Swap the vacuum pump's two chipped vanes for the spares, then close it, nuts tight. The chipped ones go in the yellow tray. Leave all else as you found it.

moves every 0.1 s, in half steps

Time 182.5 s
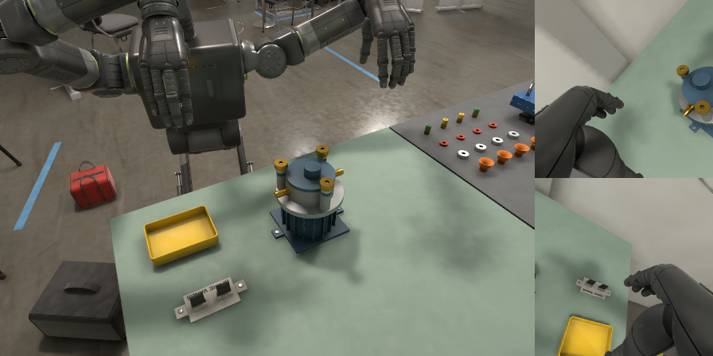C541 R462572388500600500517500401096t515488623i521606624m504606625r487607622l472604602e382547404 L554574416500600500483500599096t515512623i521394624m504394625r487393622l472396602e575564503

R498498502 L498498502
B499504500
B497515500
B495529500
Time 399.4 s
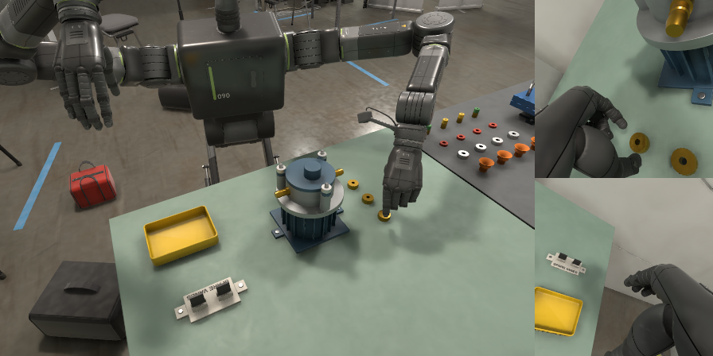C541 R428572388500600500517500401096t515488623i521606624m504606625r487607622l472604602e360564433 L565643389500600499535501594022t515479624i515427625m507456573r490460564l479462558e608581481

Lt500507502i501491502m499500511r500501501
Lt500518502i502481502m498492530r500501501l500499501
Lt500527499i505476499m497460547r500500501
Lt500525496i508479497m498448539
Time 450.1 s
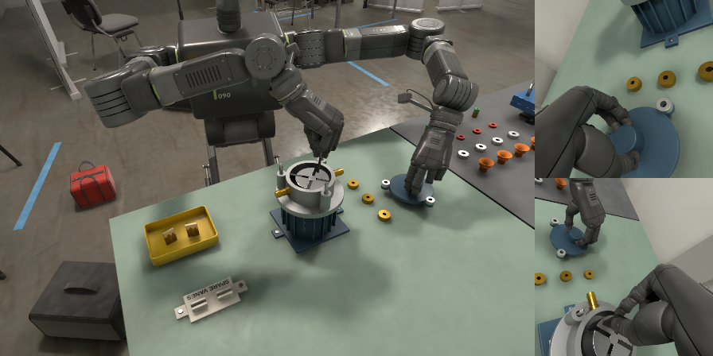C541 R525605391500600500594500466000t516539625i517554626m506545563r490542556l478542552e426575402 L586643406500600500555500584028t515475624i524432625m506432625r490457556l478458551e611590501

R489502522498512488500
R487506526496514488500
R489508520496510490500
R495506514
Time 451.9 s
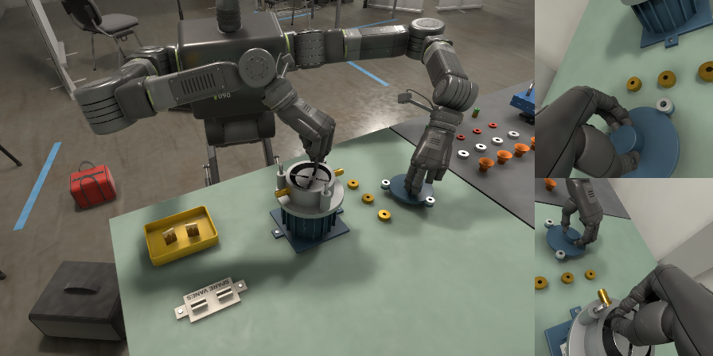C541 R524611395507600497590492457000t516539625i517554626m506545563r490542556l478542552e420578401 L586643406500600500555500584028t515475624i524432625m506432625r490457556l478458551e611590501

R498510502500506500500
R498510502500508500500
R498510504500508500500
R498510504500508500500
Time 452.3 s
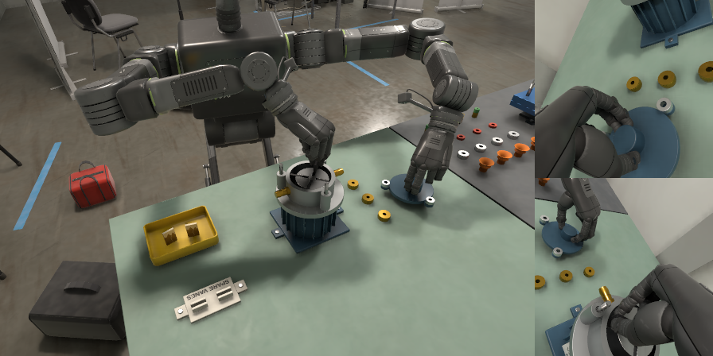C541 R524614395507600497588492453000t516539625i517554626m506545563r490542556l478542552e420579401 L586643406500600500555500584028t515475624i524432625m506432625r490457556l478458551e611590501

R498510502500506500500
R498510502
R496510502498502500500
R496510502
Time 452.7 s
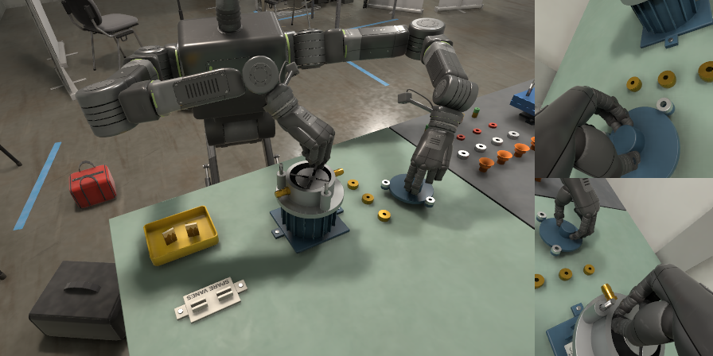C541 R524616395507600496587492451000t516539625i517554626m506545563r490542556l478542552e420580401 L586643406500600500555500584028t515475624i524432625m506432625r490457556l478458551e611590501

R496508502
hold
hold
hold
Rt501505498i500494498
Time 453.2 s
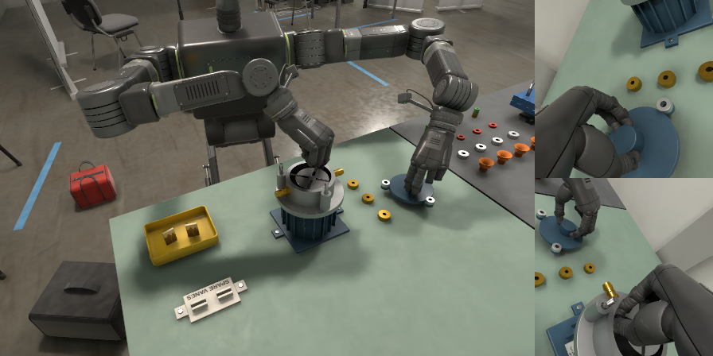C541 R524617395507600496587492451000t515539625i517554626m506545563r490542556l478542552e420580401 L586643406500600500555500584028t515475624i524432625m506432625r490457556l478458551e611590501

Rt501500500i500499500
Rt500499500i500501500
Rt500499500i500502500
Rt500498500i500502500
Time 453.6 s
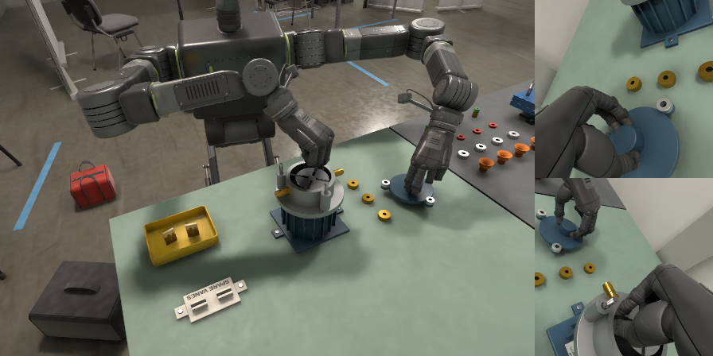C541 R524617395507600496587492451000t515537625i517555626m506545563r490542556l478542552e420580401 L586643406500600500555500584028t515475624i524432625m506432625r490457556l478458551e611590501

Rt501498500i500504500
Rt501492499i499511498m500499504r500499502l501498502
Rt500491499i498513497m500499507r500498506l500499503
Rt501491499i498514496m500499507l500498505
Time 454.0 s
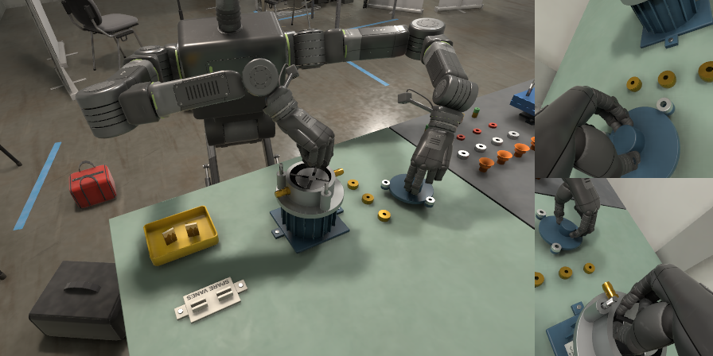C541 R524617395507600496587492451004t514533624i516560625m507544567r490541559l478540553e420580401 L586643406500600500555500584028t515475624i524432625m506432625r490457556l478458551e611590501

Rt501493500i497512499m500498504l500499503
Rt501498501i498506502m500500504r500500505l501499505
Rt501499502i499500503
R500496502t502500501i500505502
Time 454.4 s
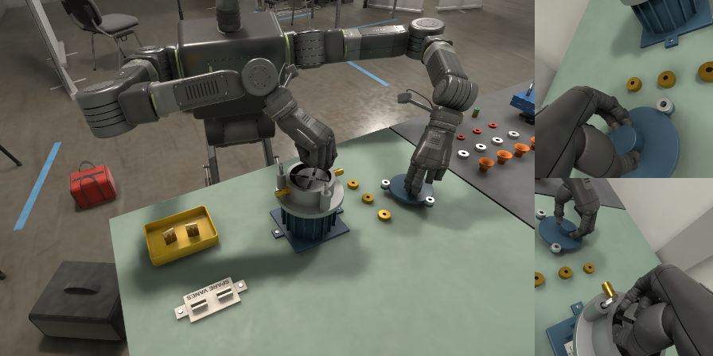C541 R524617395507600496587492451009t513531624i515566624m507543573r490540565l479539559e420580401 L586643406500600500555500584028t515475624i524432625m506432625r490457556l478458551e611590501

Rt502506499i501498500m500501499r500500499l500500499
R500494502t502508498i501495499m500500497r500500497l501500497
R498490504m500500497
R498484504m500500497r500500497l501501497
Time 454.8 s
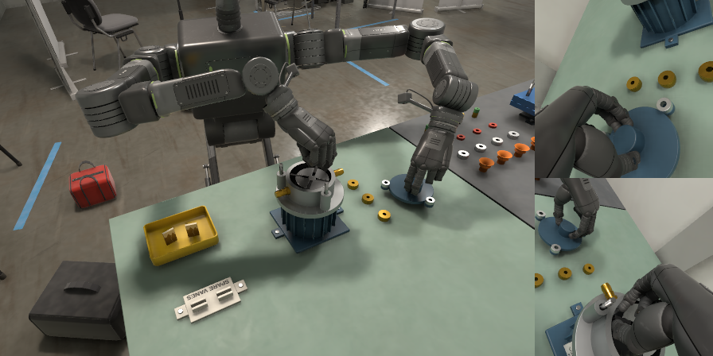C541 R524617395507600496587492450002t515537623i516564624m507543571r490540564l479539558e420580401 L586643406500600500555500584028t515475624i524432625m506432625r490457556l478458551e611590501

R496476502t500501500i500499500m500500497r500500497
R498460500502500502500i500499500m500500497r500500497l500500498
R498438500504500506500i500499500m500500497r500500497l500500498
R486422495504502508500t499493502i499503501m499500506r500500505l500499505
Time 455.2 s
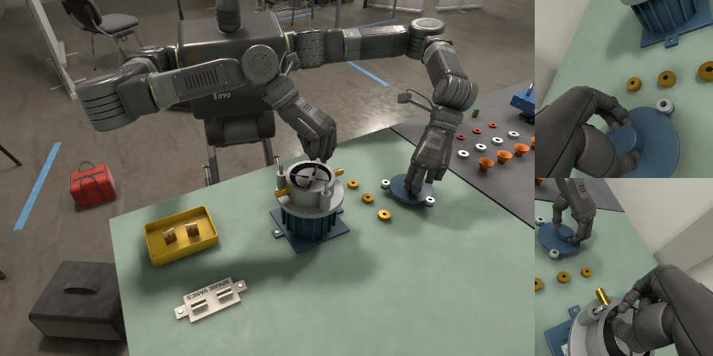C541 R524609395505600498587494450000t515538623i516561624m507543567r490540560l479540554e422576402 L586643406500600500555500584028t515475624i524432625m506432625r490457556l478458551e611590501

R464414487504508510500i499501501m499500504r500500504l500499503
R437430474504514508500t500494501m500500503r500500503
R413458463502518504500i500499500m500500502r500500502l500500502
R400482456502520500500l500500502
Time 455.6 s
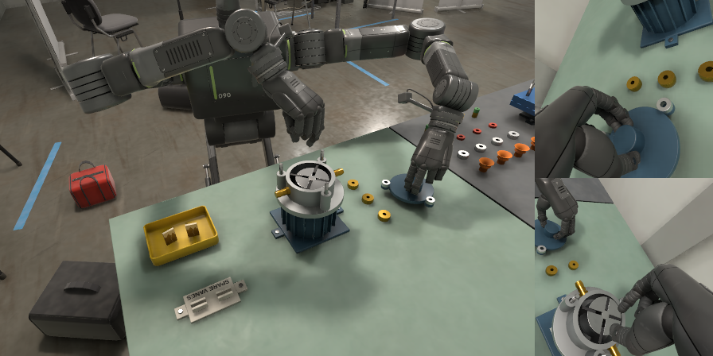C541 R513596390500600500583500444006t515531624i515563625m506543572r490540565l479539558e416568404 L586643406500600500555500584028t515475624i524432625m506432625r490457556l478458551e611590501

R396492454500522500500m500500502
R396492456500522500500e421498513
R396492454500522500500m500501501
R396490456500522500500
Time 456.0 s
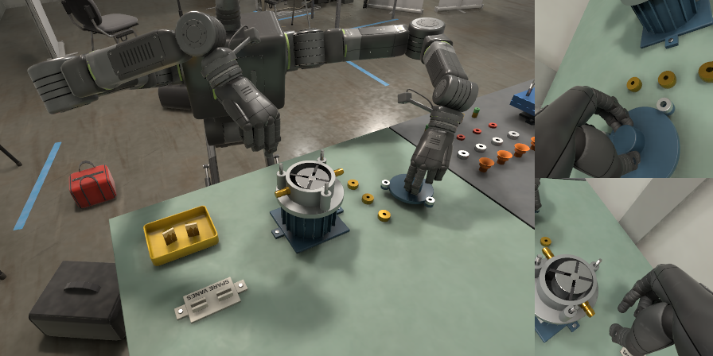C541 R493595381501600500573499432007t515531624i515563625m506543574r490540566l478539560e399569406 L586643406500600500555500584028t515475624i524432625m506432625r490457556l478458551e611589501

R398494456500522502500
R396492454500522502500
R396492454500522500500
R396492454500522500500
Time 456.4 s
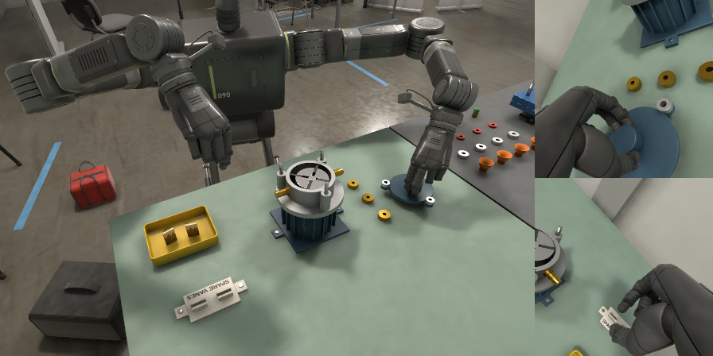C541 R473594372500600500562500422007t515531624i515563625m506544574r490540566l478539560e385571411 L586643406500600500555500584028t515475624i524432625m506432625r490457556l478458551e611589501

R396492456500522500500
R396492454500522500500
R398492456500522500500 Lt502476493i498513497m500511496
R406492458500522502500e459504526
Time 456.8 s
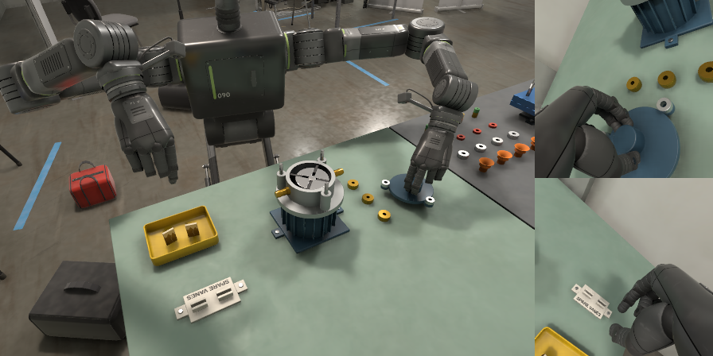C541 R453593363501600500550500413007t515531624i515563625m506544574r490540566l478539560e374574416 L586643406500600500555500584028t515475624i524432625m506432625r490457556l478458551e611589501

R419492467500518502500e467502523
R445494478500512500500e479500515
R472496491
R492496498
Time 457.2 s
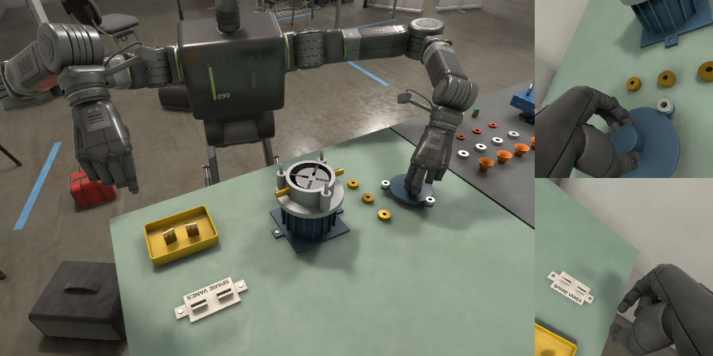C541 R441592358501600500542500409007t515531624i515563625m506544574r490540566l478539560e369574420 L586643406500600500555500584028t515475624i524432625m506432625r490457556l478458551e611590501

R498498502
hold
L498492502
L498478502
L498458502
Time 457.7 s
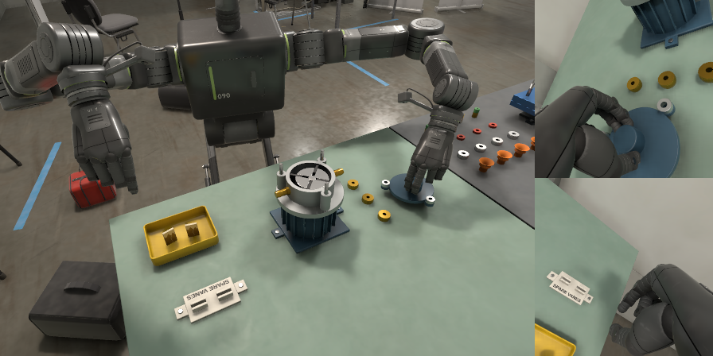C541 R441592358500600500542500409007t515531624i515563625m506544574r490540566l478539560e369574420 L586642406500600500555500584028t515475624i524432625m506432625r490457556l478458551e611590502

L498434500e502486498
L498416502e498482496
L498402502e496480492
L496396502e496480488
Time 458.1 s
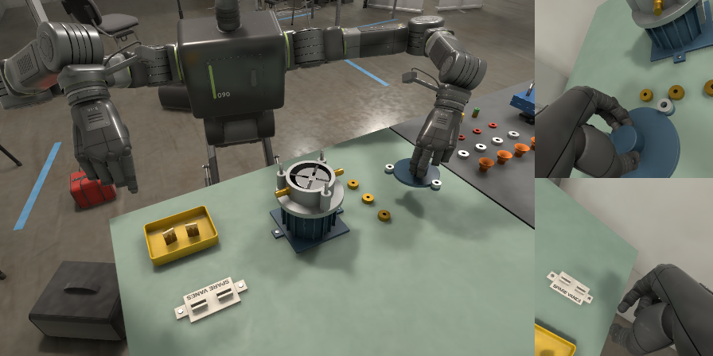C541 R441592358500600500542500409007t515531624i515563625m506544574r490540566l478539560e369574420 L586628406500600500555500584028t515475624i524432626m506432625r490457556l478458551e611587501

L494390500e497472482
L488390498e497468478
L468398493e493458472
L447412486
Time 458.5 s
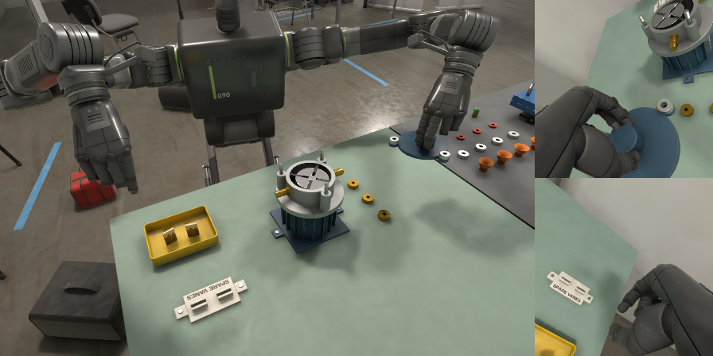C541 R441592358500600500542500409007t515531624i515563625m506544574r490540566l478539560e369574420 L584607405500600499555501584028t515475624i524432626m506432625r490457556l478458551e610581497

L423438479
L409460472
L399482470
L399490470
